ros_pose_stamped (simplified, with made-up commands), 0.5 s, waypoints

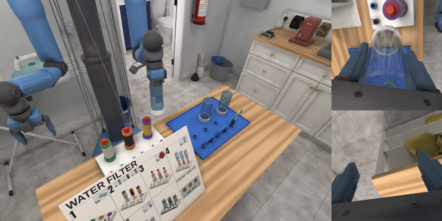R 351 -343 148, 0 0 -100, 0 100 0, 94. L 446 141 246, 27 -8 -96, -95 16 -27, 57. Base. Camera 973 -104 727, -63 35 -70, 47 88 2
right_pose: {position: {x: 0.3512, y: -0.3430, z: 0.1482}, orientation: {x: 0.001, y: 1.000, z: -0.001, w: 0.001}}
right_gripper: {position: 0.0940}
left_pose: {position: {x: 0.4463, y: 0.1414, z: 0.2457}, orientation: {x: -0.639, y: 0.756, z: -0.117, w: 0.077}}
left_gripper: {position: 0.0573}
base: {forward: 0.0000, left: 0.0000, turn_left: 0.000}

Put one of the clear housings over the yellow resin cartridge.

right_pose: {position: {x: 0.3519, y: -0.3435, z: 0.1479}, orientation: {x: 0.001, y: 1.000, z: 0.000, w: 0.003}}
left_pose: {position: {x: 0.4439, y: 0.0860, z: 0.2477}, orientation: {x: -0.639, y: 0.756, z: -0.121, w: 0.077}}
left_gripper: {position: 0.0521}
base: {forward: 0.0000, left: 0.0002, turn_left: 0.000}
